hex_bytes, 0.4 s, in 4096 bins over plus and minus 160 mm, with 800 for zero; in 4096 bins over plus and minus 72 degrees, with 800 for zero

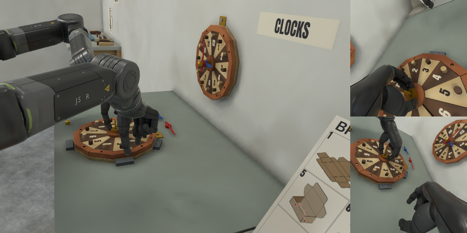R -83 331 595, 0 100 0, 31 0 95, 23, tips 15 20 125, 15 73 125, 7 43 74, -10 40 66, -21 39 60. L -173 405 837, 0 100 0, -97 0 25, 20, tips 17 -28 124, 24 -64 126, 6 -63 125, -10 -41 58, -22 -40 53. Base. Camera 455, 2 39 92, 100 -5 0

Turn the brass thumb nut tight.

8038057FF800800800C348008008008008008008008008008008008008008008007FF8067FD7F87FBB6EF3F7F17FF7FF8008008008008008008027F57F1800800800800800800
